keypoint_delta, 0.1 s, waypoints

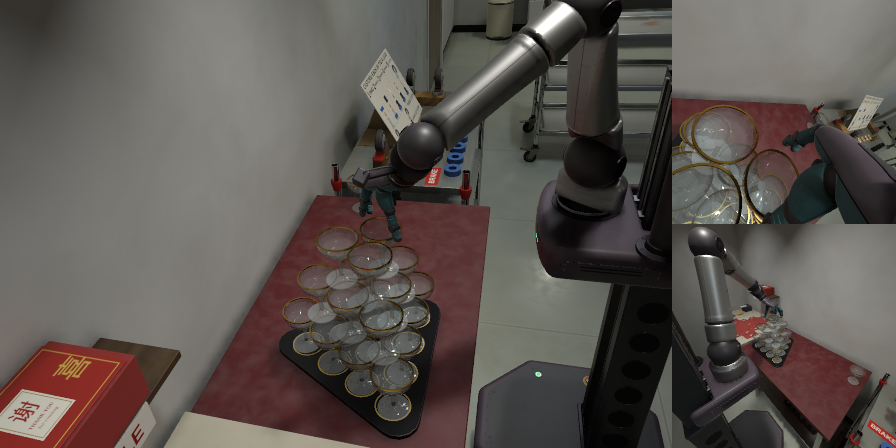R 31 619 918, -1 100 0, -48 0 88, 96, tips 15 -11 123, 24 104 125, 6 104 125, -10 41 65, -22 40 58. Base. Camera 960, -5 56 83, 100 9 0

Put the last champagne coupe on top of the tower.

R497474552500500501500500501t500499500i500499500m500501500r500500500l500500502 B500500500
